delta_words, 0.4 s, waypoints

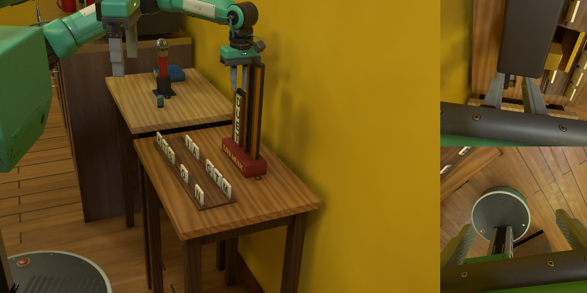R -178 277 878, 0 100 0, -4 0 -100, 110. L 67 490 1319, 0 100 0, -93 0 -37, 24. Base. Camera 725, 1 47 88, 100 -2 0

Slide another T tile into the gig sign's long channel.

R right 0 L left 2 up 10 tipaway 0 B499500500
